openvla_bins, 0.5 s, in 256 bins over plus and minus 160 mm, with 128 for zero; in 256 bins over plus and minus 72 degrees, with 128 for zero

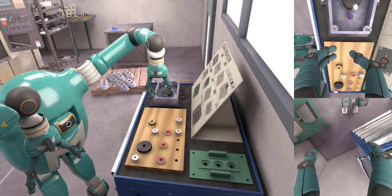R -265 208 585, 8 85 52, 59 -46 66, 126, tips 0 -75 146, 12 74 147, -12 74 147. L 54 -20 920, 9 84 53, 97 5 -24, 32, tips 0 25 145, 12 -24 147, -12 -24 147. Base. Camera 1534, -8 -85 -52

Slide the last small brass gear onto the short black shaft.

128 128 128 128 128 128 255 128 128 128 128 128 128 128 128 128 106 185 80 128 128 129 64 128 128 128 128 128 128 128 128 128 128 128 128
